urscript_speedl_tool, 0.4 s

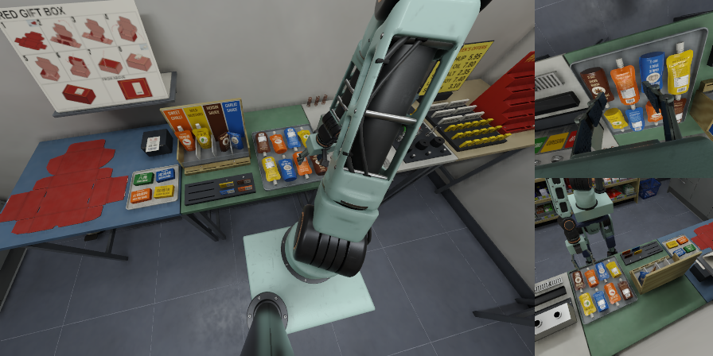R 187 638 463, -5 97 24, -97 0 -23, 80. Base. Camera 758, 0 87 50, 100 0 0

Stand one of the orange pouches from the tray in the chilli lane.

speedl(in_tool([-0.003, 0.004, 0.057, 0.00, -0.27, 0.00]), a=5)
rq_move(129)
set_base([0.000, 0.000, 0.000])
